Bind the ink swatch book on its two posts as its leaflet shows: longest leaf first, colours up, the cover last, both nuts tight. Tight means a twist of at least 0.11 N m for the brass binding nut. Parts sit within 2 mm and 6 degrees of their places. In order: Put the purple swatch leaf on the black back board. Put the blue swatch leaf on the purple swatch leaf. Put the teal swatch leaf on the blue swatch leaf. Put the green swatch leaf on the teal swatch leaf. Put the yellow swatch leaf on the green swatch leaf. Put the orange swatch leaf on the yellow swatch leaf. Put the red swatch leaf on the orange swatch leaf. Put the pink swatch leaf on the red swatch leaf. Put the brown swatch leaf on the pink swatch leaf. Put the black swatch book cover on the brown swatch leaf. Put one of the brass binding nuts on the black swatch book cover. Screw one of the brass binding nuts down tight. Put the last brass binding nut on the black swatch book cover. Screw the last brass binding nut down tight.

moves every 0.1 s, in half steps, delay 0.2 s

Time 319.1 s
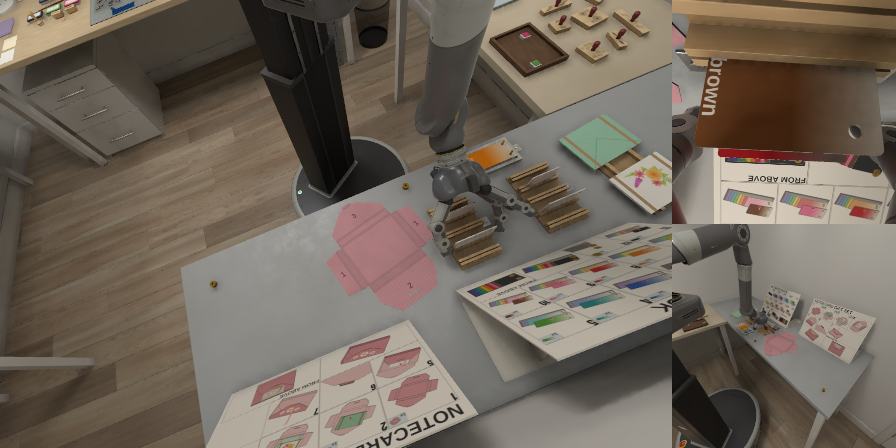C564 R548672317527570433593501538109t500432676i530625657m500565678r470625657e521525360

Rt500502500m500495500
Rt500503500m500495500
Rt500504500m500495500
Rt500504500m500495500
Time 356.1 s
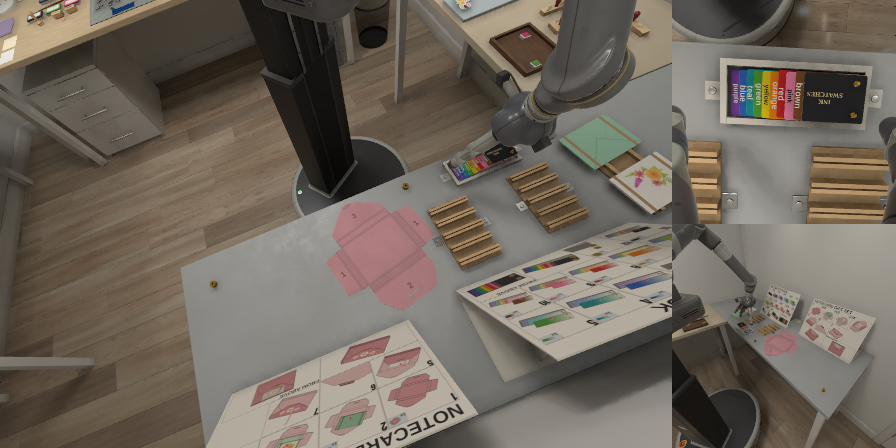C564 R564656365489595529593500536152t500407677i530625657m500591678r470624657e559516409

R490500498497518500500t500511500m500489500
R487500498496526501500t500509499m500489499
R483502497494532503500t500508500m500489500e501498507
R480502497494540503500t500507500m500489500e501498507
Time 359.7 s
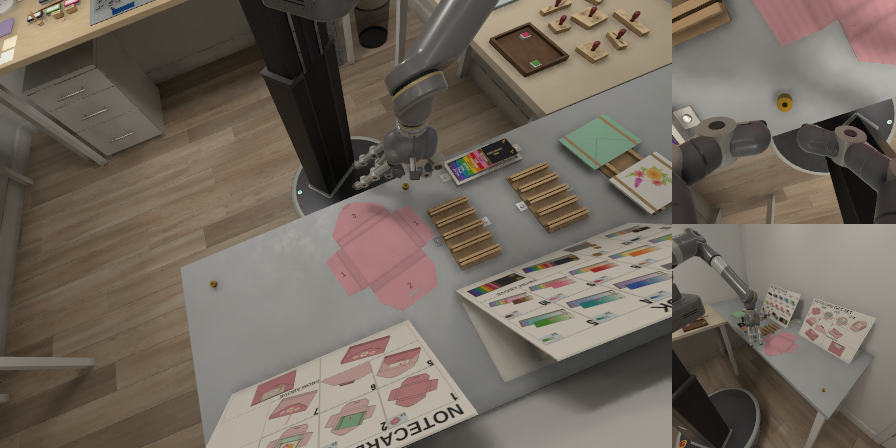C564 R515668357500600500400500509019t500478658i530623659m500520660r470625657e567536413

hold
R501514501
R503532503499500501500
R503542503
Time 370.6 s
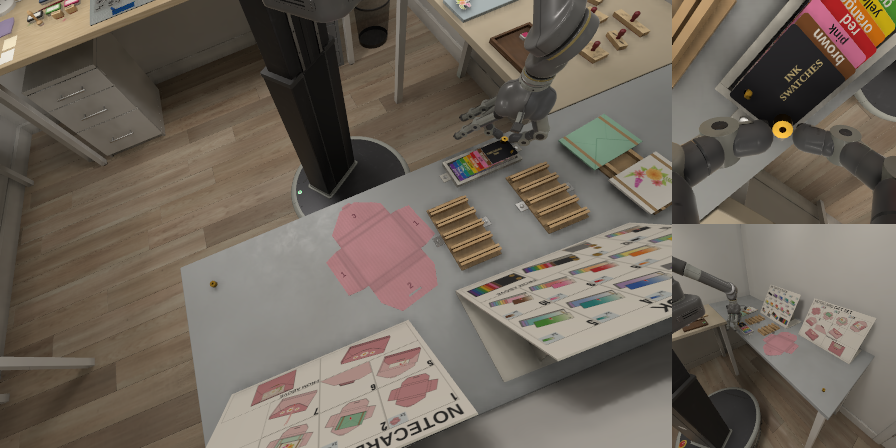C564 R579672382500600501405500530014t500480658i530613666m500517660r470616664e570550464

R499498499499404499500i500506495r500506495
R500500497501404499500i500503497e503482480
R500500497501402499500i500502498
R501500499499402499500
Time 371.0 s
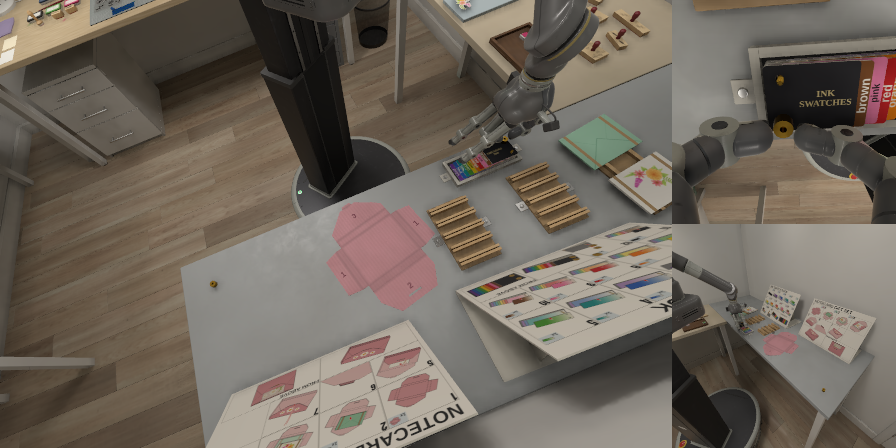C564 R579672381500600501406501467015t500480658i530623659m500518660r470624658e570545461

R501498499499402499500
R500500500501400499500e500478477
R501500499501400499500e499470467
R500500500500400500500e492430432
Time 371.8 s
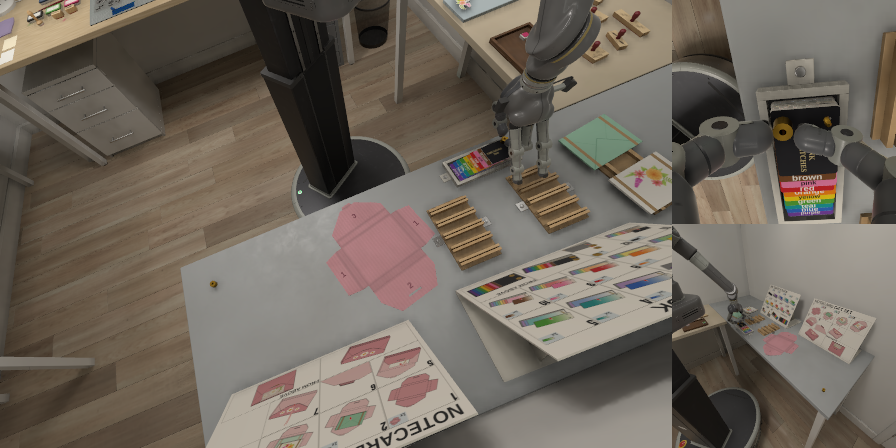C564 R580672381501600502531501405015t500480658i530624657m500518660r470624657e569527443

R503498503500390500500
R499500499500388500500
R500500500501388499500
R500500503501388499500e481476449
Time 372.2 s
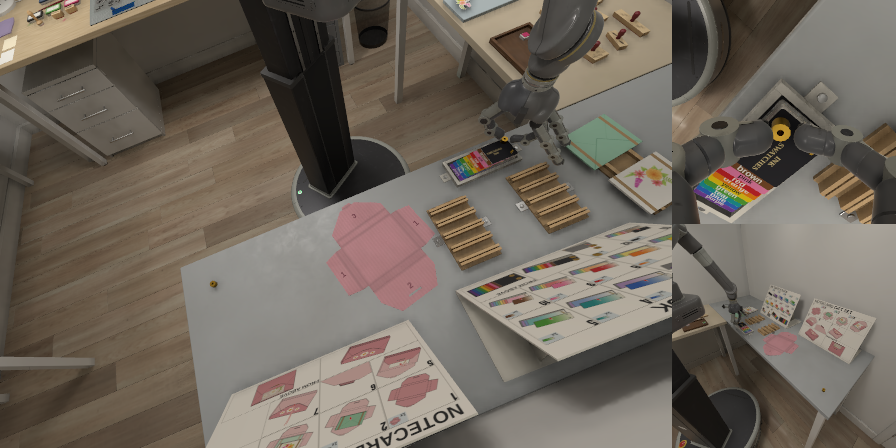C564 R580672381500600501592501461015t500480658i530624657m500518660r470624657e566519432

R499500501499386499500
R497500503499386499500
R499500501501386499500e478484452
R500498500501386499500
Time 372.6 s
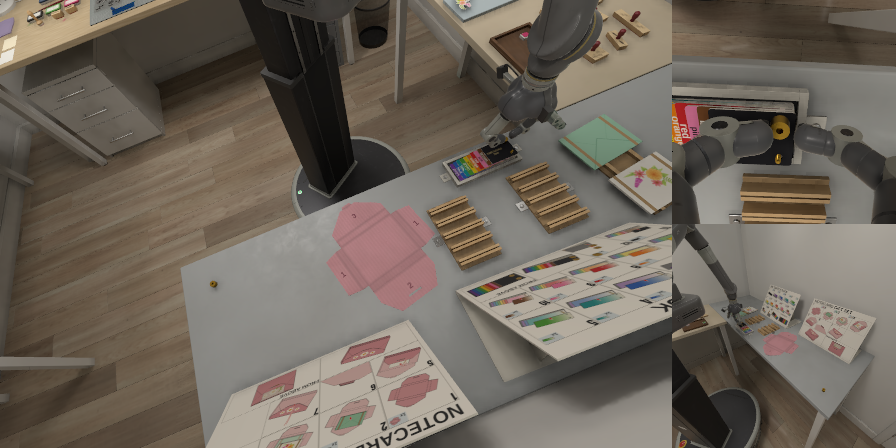C564 R580672382500600500589500546015t500480658i530624657m500518660r470624657e561514420

R499500501500386500500
R499500501500388500500
R497500500501388499500
R497500500500388497500e479494462
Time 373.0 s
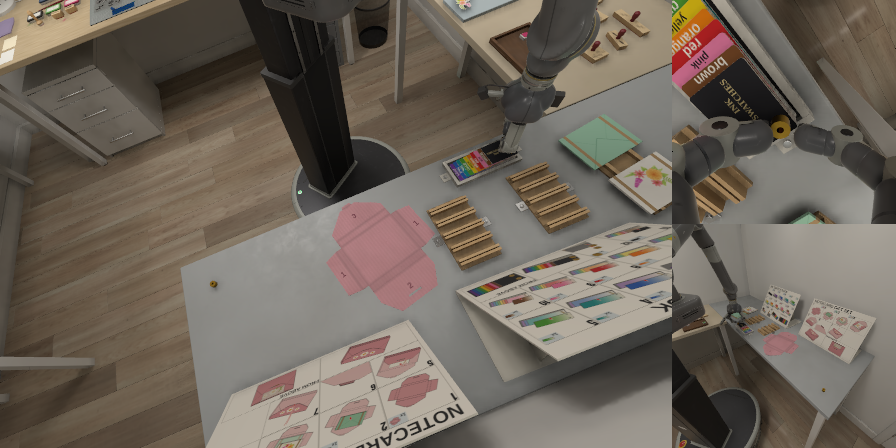C564 R580672382499600500520500598015t500480658i530624657m500518660r470624657e557511409

R497500500500406497500
R500500500500450500500
R500500500
hold
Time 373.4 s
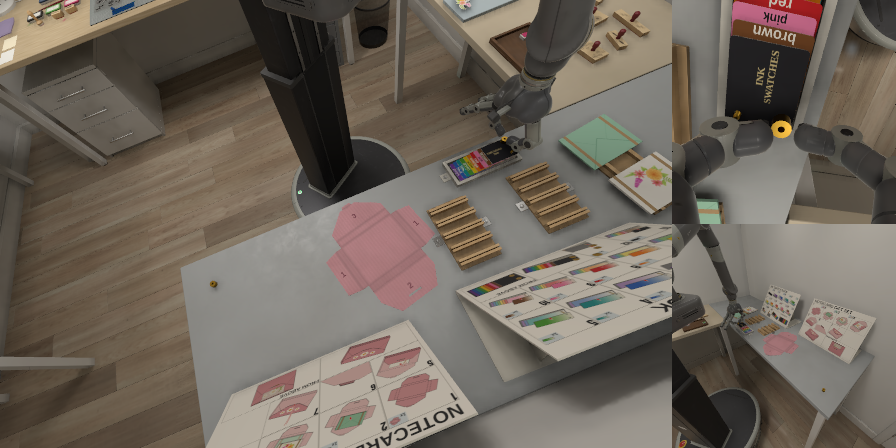C564 R579672382500600500447500585015t500480658i530624657m500518660r470624657e552509401

hold
R499500499t500506500m500495500
R497500497500504500500
R499500499500506500500m500495500
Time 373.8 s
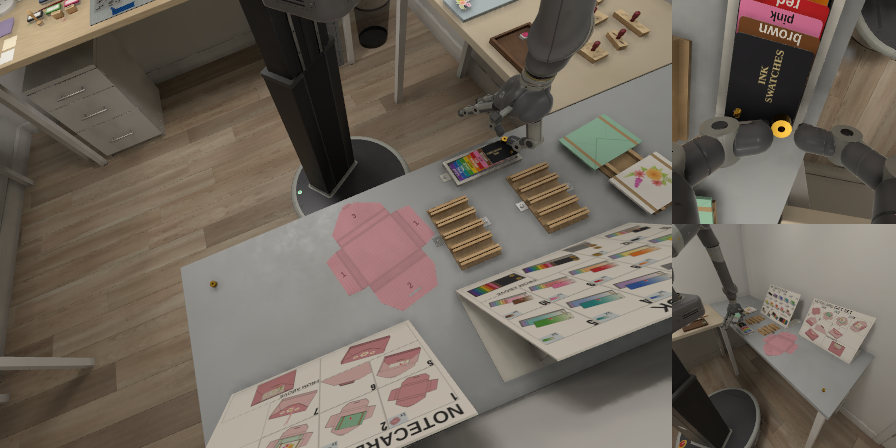C564 R579672382500600500446500584013t500481658i530624657m500517660r470624657e552509401

R499500501500506500500t500499499
R499502501500508500500t500501498i500499501m500496498r500499501e496502490
R500502500500518500500t500502497i500493506m500495497r500495504
R501500499500546500500r500493506
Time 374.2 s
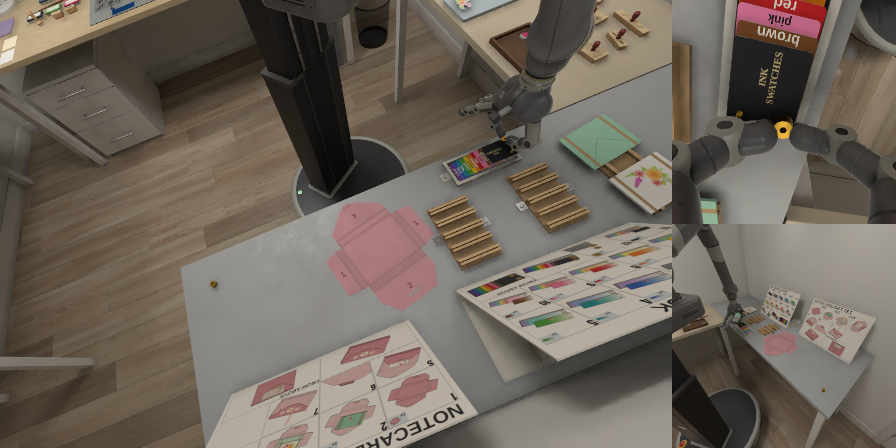C564 R579672382500600500450500587008t500482659i530624657m500513661r470624657e552509400

R500500500500572500500t500504498i500492506r500493506
R501500501501590501500i500492506r500492506
R500500500501604501500i500492506r500494504
R501500499499610501500t500503499i500492505
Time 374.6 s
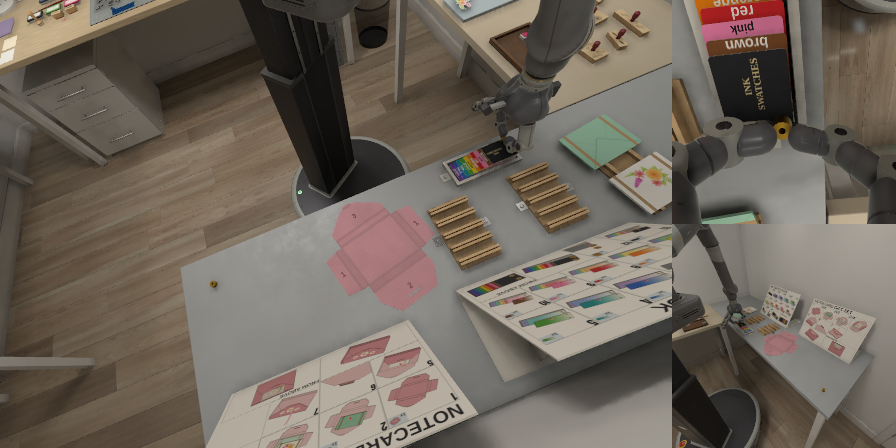C564 R579672382500600501489500599007t500483658i530616664m500513660r470618663e553510402

R501500499499612501500i500494504r500495503
R501500499501612501500i500495503r500494504e522510543
R501500499501612501500i500496502r500493504
R503500497499612501500
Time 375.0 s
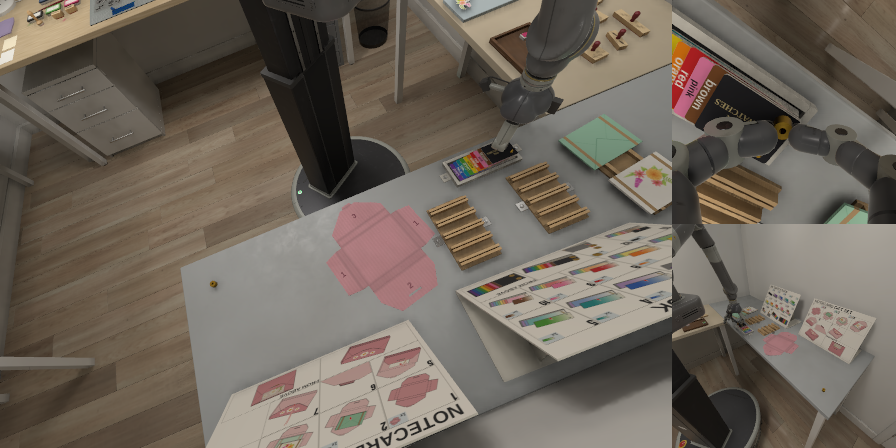C564 R579672382500600501575499566007t500483658i530607670m500514660r470609669e558511411

R501500499499612501500
R500500497499612501500e522520551
R500500497501612501500
R499500499501612501500e520526553
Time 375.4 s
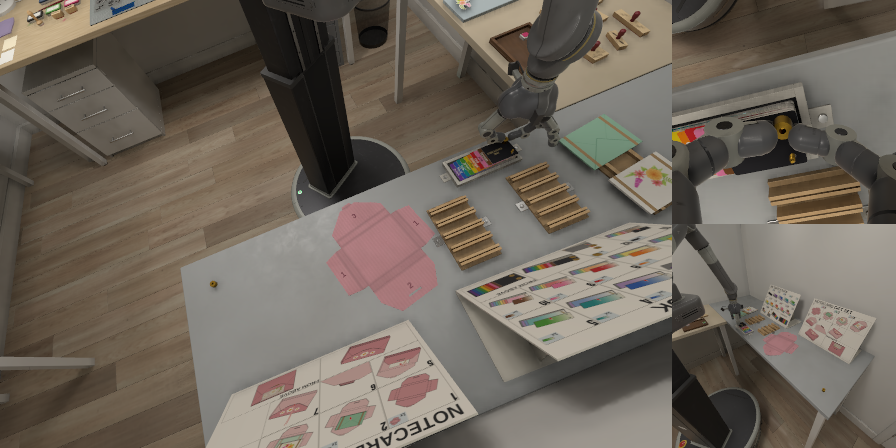C564 R580672381500600501600500496007t500483658i530604671m500513660r470605671e561514419

R499500499499612501500
R499500499499610501500
R499500499500610500500
R497500497500608500500e512530544
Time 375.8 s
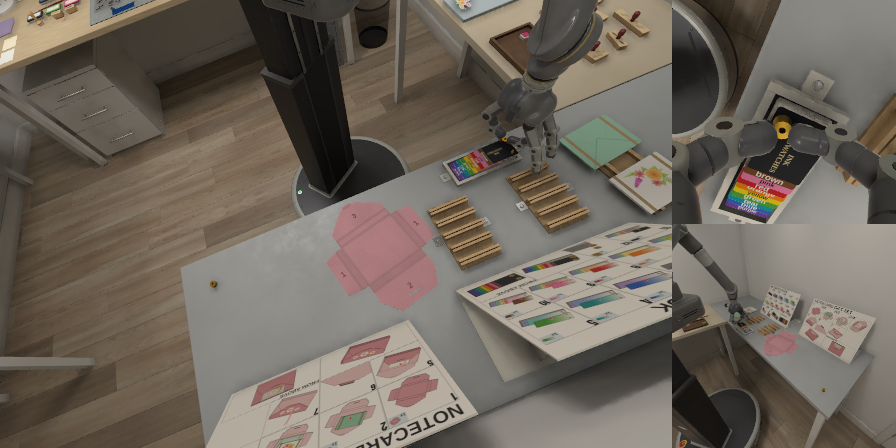C564 R580672381500600502561501421007t500483658i530604671m500513660r470605671e566519431

R497500500500606503500
R497502500500606503500
R497502500499606501500
R497500500499602501500e507530538
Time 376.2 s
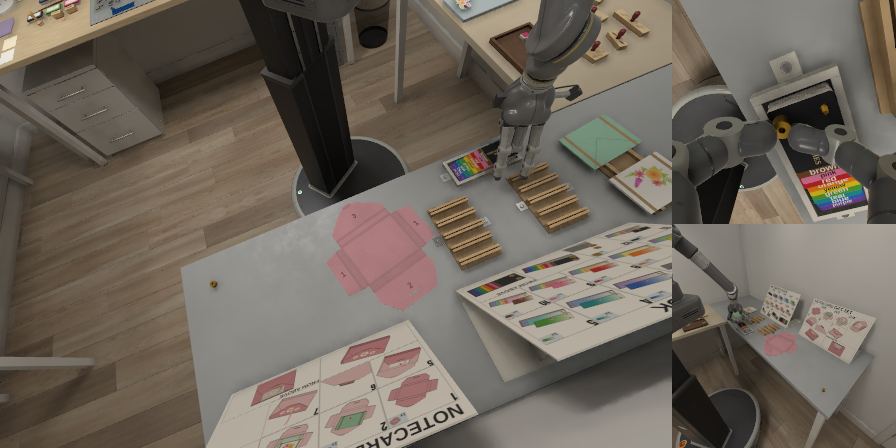C564 R579672381500600502483502402007t500483658i530604671m500513660r470605671e568525441

R499500501500600500500
R500500500500598500500
R500500500501598501500e504528530
R499500501500598503500
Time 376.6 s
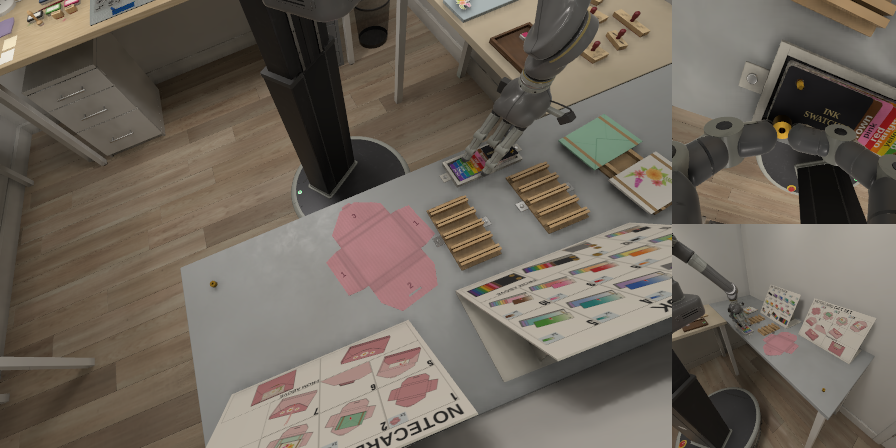C564 R579672381501600501418501443007t500483658i530604671m500513660r470605671e570531448

R500500503499598501500
R499500501499598501500
R500500500501598501500
R500500500501598501500e500526525
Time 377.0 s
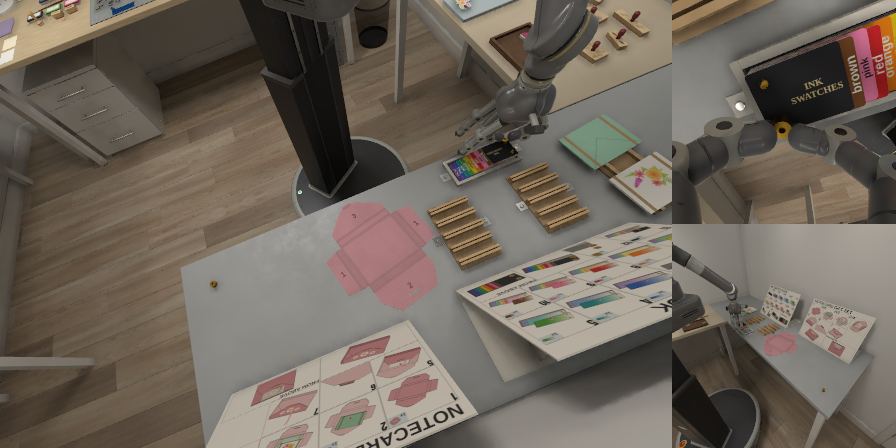C564 R579672382501600501401500515007t500483658i530604671m500513660r470605671e570537454

R501500501499598501500
R501500501499598501500
R500500500500600500500e498538527
R500500500500576500500
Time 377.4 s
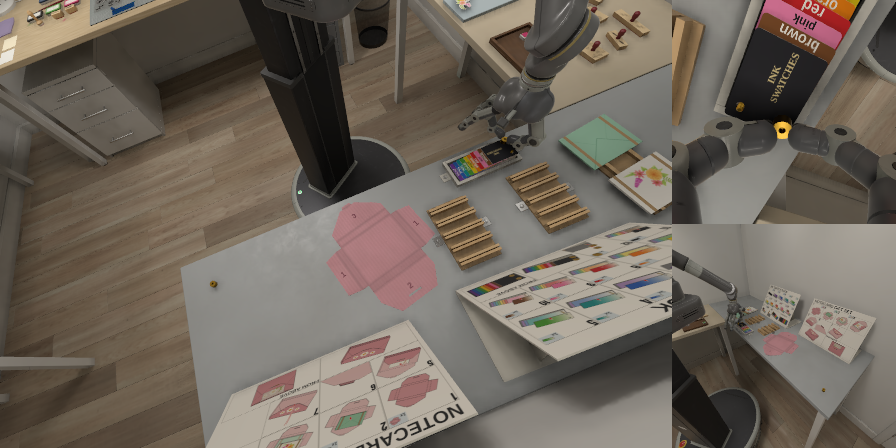C564 R579672382500600500438500579007t500483658i530604671m500513660r470605671e570543460

R500500500500534500500
hold
hold
hold
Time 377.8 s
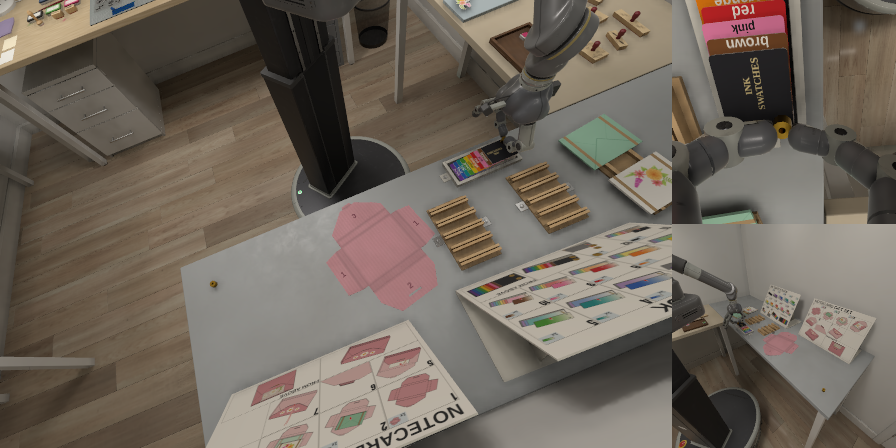C564 R579672382500600500479500598007t500483658i530604671m500513660r470605671e570548463

R500500500500496500500t500502499m500498499
R500500500500486500500t500499500m500499500
R500500500500454500500t500498500m500502500e500494497
R497500500500422500500t500497500m500503500
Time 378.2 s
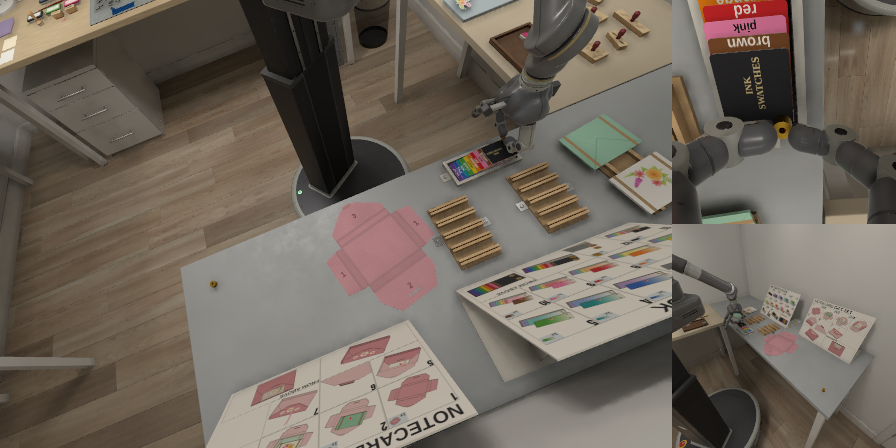C564 R579672382500600500476500597007t500483658i530604671m500513660r470605671e570548463

R497500500500406500500t500497500m500503500
R499498499501404499500i500501499m500503500r500501499e502476484
R500500500501404499500t500499500i500511493r500510494
R500500497499404499500i500513491r500513491
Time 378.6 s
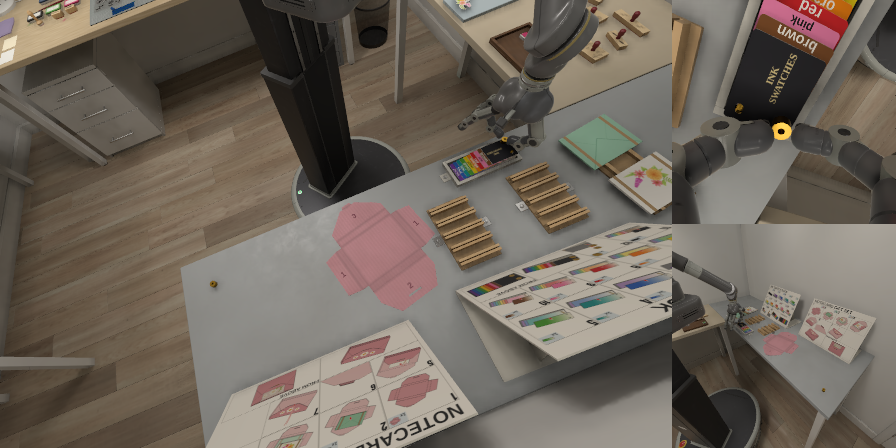C564 R579672382500600501420500560013t500480658i530604671m500516660r470605671e570544460

R500500497499404499500t500501500i500513492r500513491e500466469
R497500500501402499500i500510493r500511492e495426429
R499500499501400499500i500508494r500508494e489408399
R501496496500396497500
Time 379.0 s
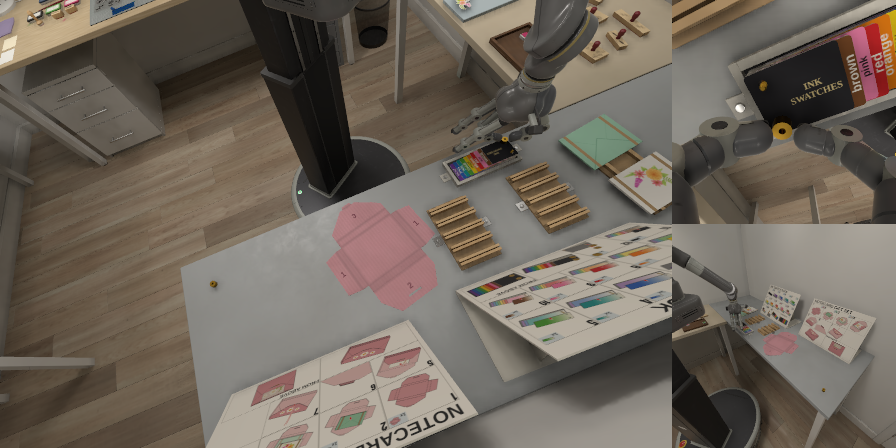C564 R579672382500600501400500499014t500480658i530619662m500517660r470618662e570539456

R501496499499396499500i500504497r500501499
R501500501500396500500i500502498r500502498
R501500499500394500500
R500500497501390499500
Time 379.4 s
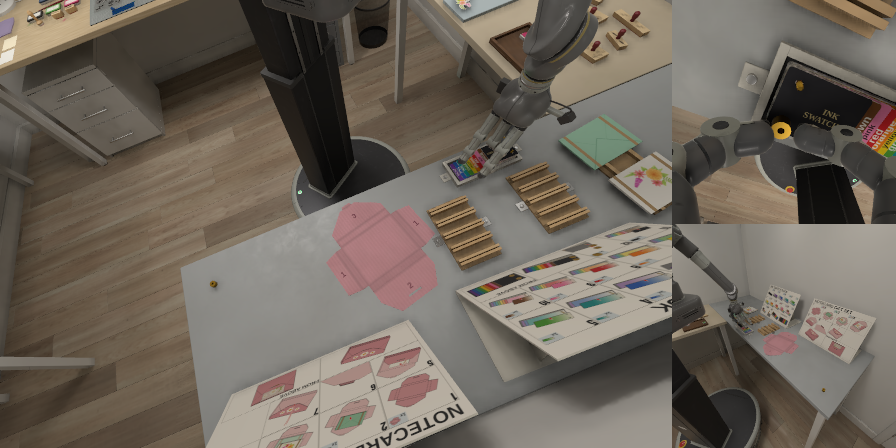C564 R579672381501600501431501428014t500480658i530624658m500517660r470622659e568524440

R500500500501388499500i500503497
R503498500500386500500i500503497
R503498500500386500500
R501500501501386499500
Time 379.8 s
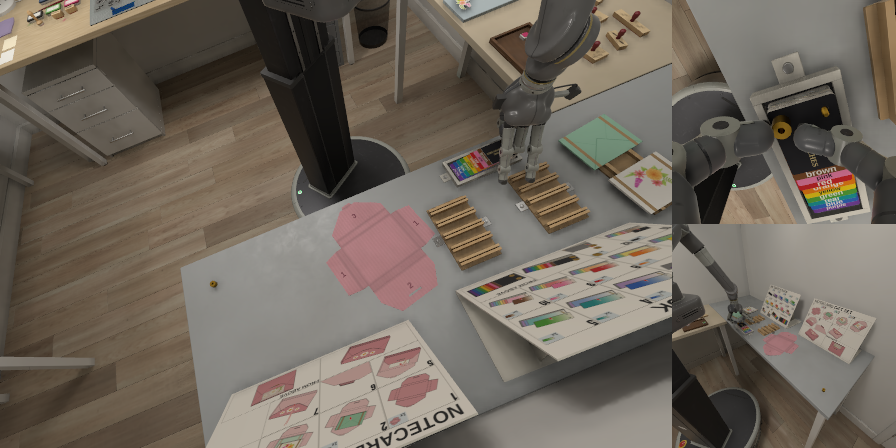C564 R579672381500600502509502400014t500480658i530622659m500517660r470623659e565518429

R499500501501386499500
R499500501500388497500
R501500501500388497500i500504496
R501500501500386500500
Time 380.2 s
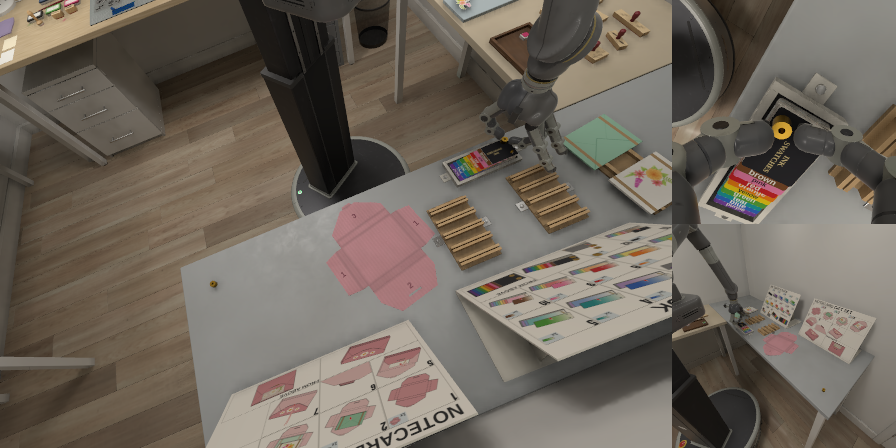C564 R580672381500600501583501444014t500480658i530622659m500517660r470623659e560513417

R499500501500386500500e485494470
R499498501501388499500
R499498501501386499500
R499500501499386499500
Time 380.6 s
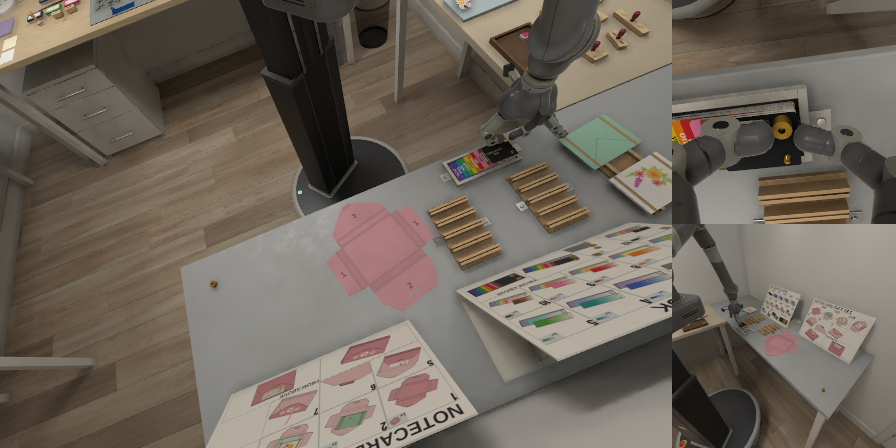C564 R580672382500600501596500529014t500480658i530622659m500517660r470623659e556511408

R499502501499388499500
R499500501501388499500
R497500500501386499500
R499500499500386497500e483500474
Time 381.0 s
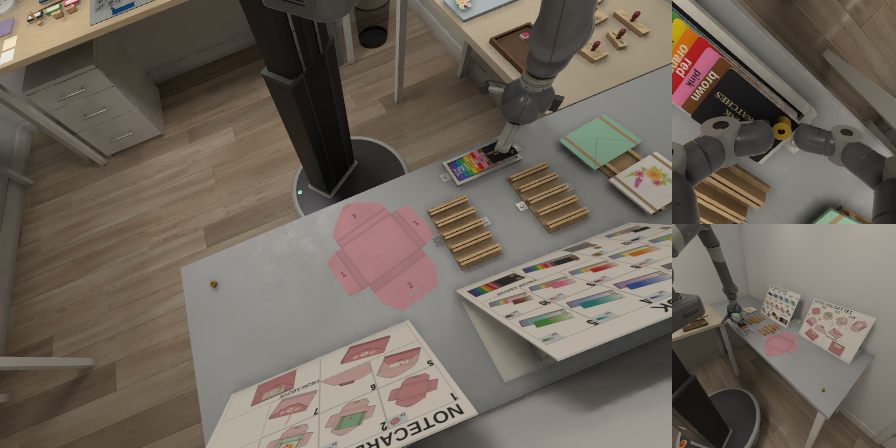C564 R580672382500600501538500592014t500480658i530622659m500517660r470623659e552510400

R499500501499386499500
R499500501500406500500
R499500499500450500500
hold
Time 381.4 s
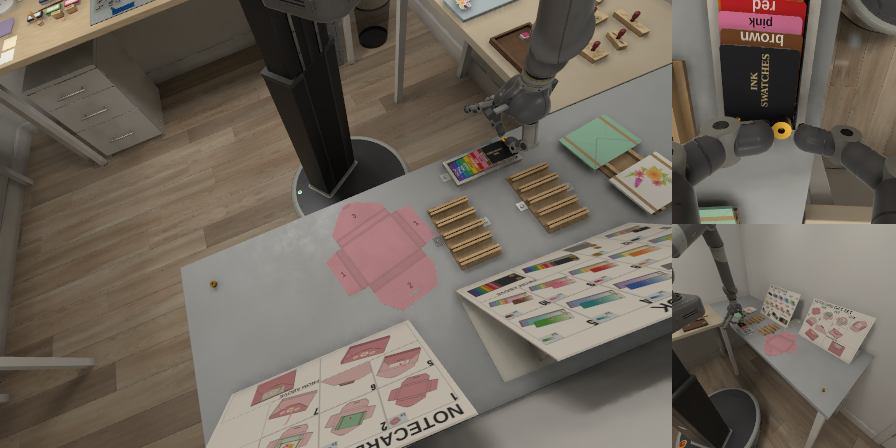C564 R579672382500600500454500589014t500480658i530622659m500517660r470623659e548510394

hold
hold
hold
R501500501500502500500t500505500i500502498m500495500r500502498
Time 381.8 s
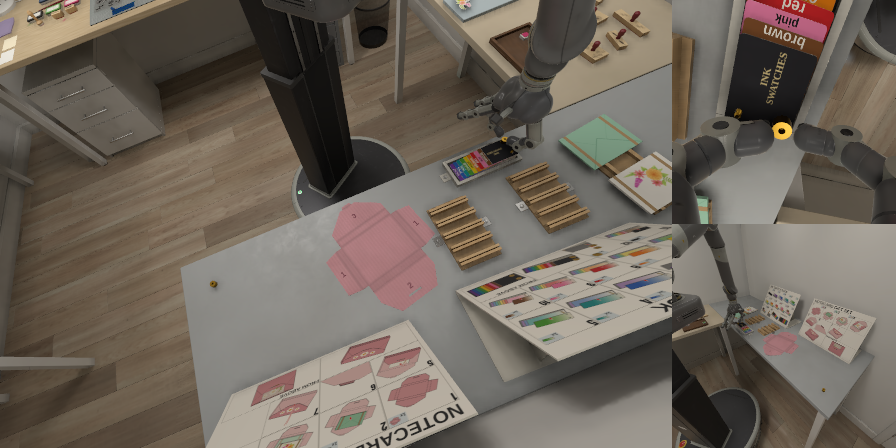C564 R579672382500600500443500582014t500480658i530622659m500517660r470623659e547510392

R504500501500504500500
R504500501500506500500t500505500m500495500
R500500500500506500500t500500499i500503497m500499499
R500502500500508500500t500501498i500502498m500496497r500501499
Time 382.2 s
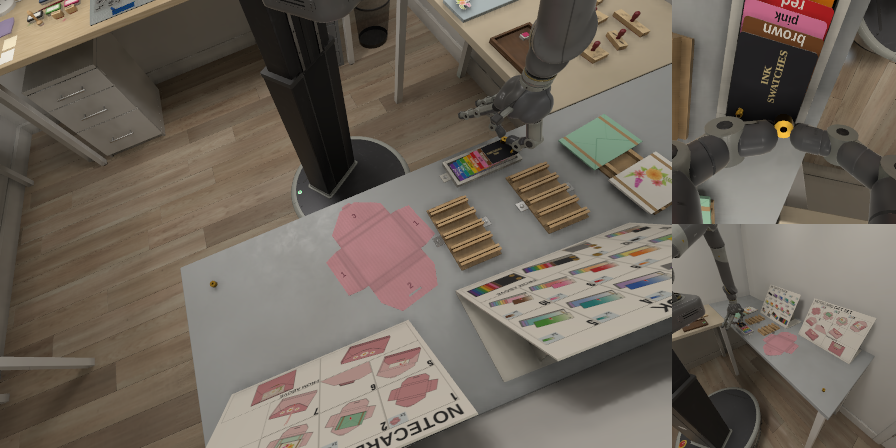C564 R580672382500600500445500584008t500483659i530621660m500515661r470622660e547510392

R500502500500518500500t500502498i500499501m500495497r500498502
R501500501500556500500i500496503r500495504
R501500501500594500500i500496503r500495504
R500500500501610501500i500496503r500495503
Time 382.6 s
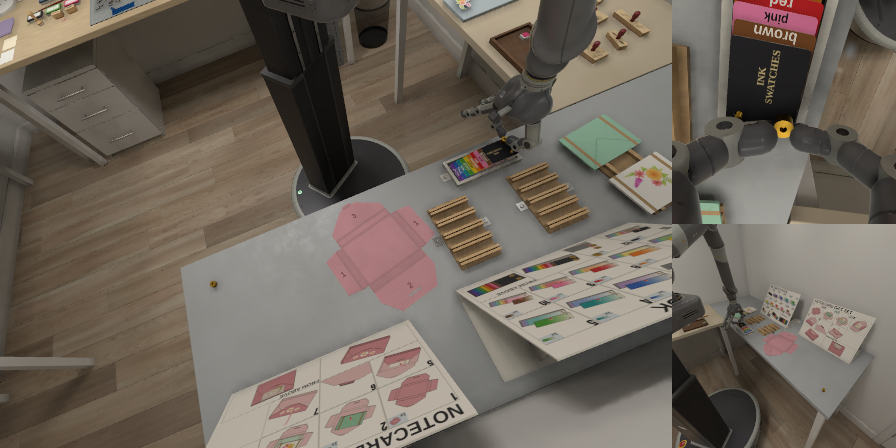C564 R580672382500600500457500590008t500483658i530619662m500514660r470620661e547510393

R500500500501614501500i500494504r500498501
R503500500500614503500
R501500501500612503500i500494504r500503498e523500541
R501500501499612501500t500503498i500494504
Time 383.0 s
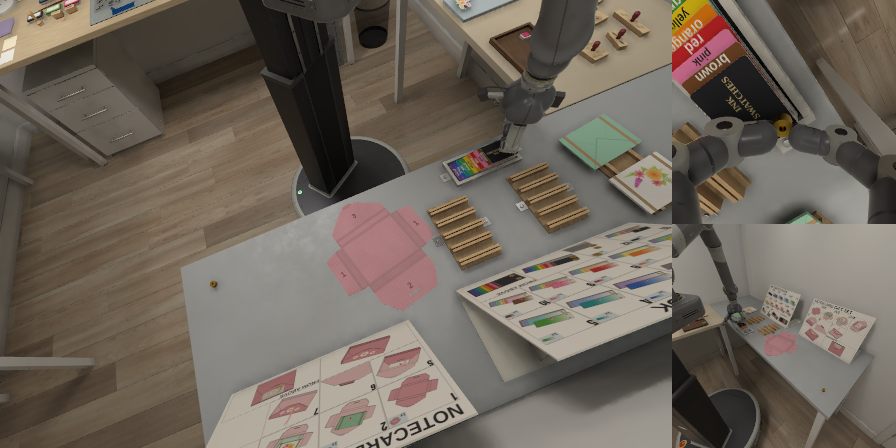C564 R580672382500600501539499592007t500483658i530613666m500513660r470609669e550510398

R500500500499612501500
R500500500501612501500
R501500501501612501500
R501500501499612501500e522510546
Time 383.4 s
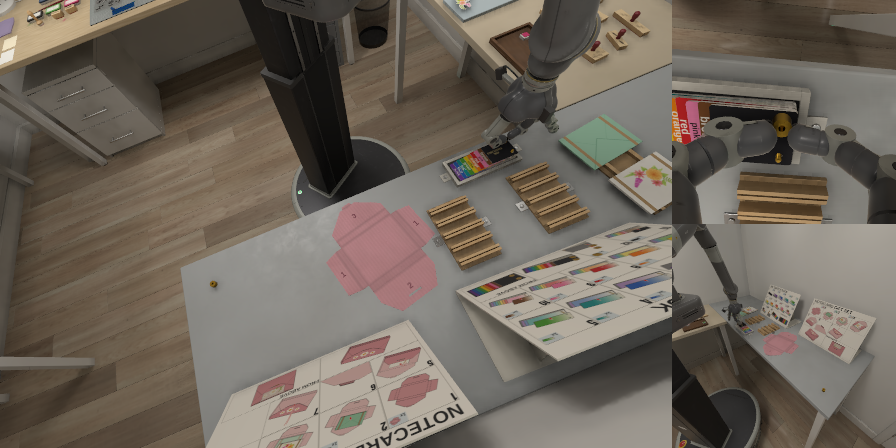C564 R580672381499600501596500529007t500482658i530607670m500513660r470613667e555511406

R501500501499612501500
R501500501500612500500i500499500e522514548
R501500499500612500500
R501500499500612503500i500498501
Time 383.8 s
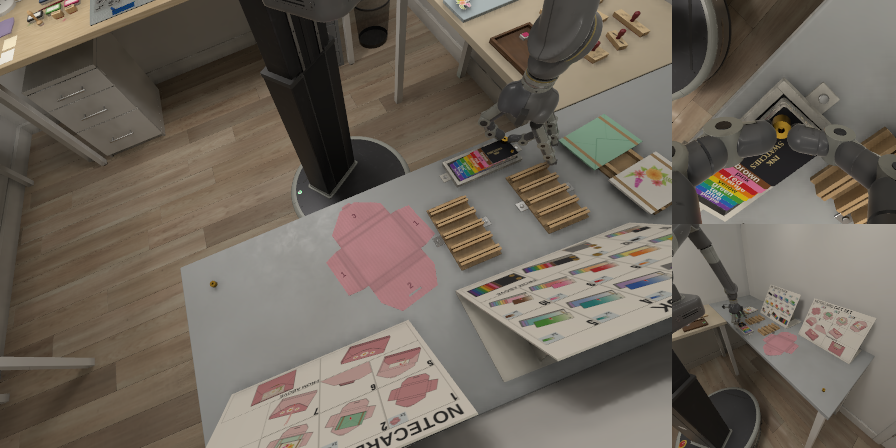C564 R580672381500600501584501446007t500482658i530606671m500513660r470613667e559513414

R500500500500612503500m500498499
R500500500499612501500
R499500499499612501500
R497500500500610500500
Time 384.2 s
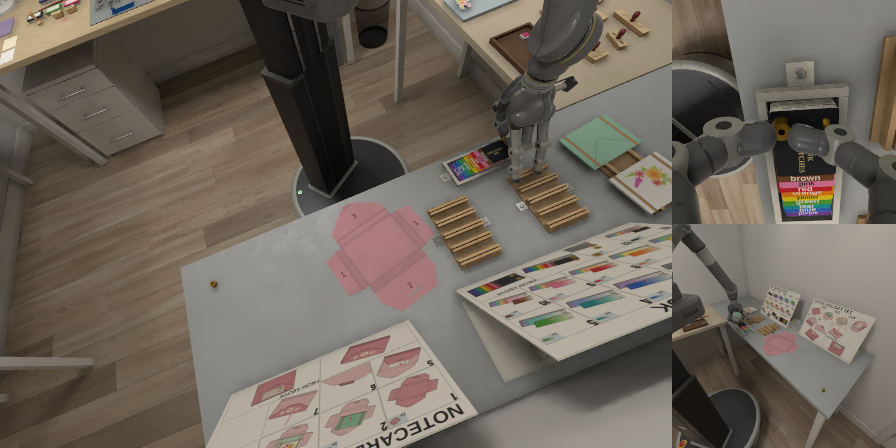C564 R580672381500600502513502401007t500482658i530604672m500513660r470613667e564517426

R497500500500608500500e513528548
R499500501499606501500
R500500503500604503500
R499500501501602501500e511538548
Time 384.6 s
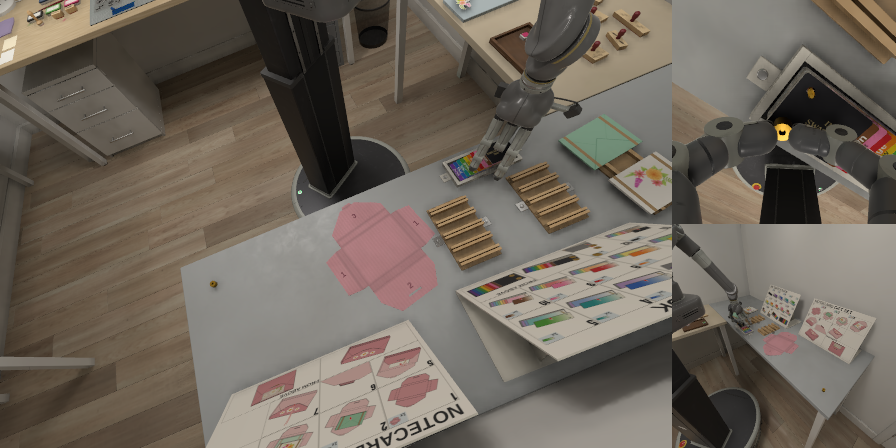C564 R579672381501600502434502425008t500483658i530604672m500514660r470613667e567522436

R499500501500602500500m500495498
R500500503499600501500
R501500501499600501500
R501500501499598501500
